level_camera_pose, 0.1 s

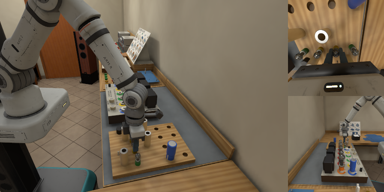R -22 477 463, -1 100 0, 25 0 -97, 19. Base. Camera 532, 1 48 88, 100 -3 0
R494619366499600500525500403019 B500500500

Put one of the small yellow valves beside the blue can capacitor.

R495618366499600500525500403000
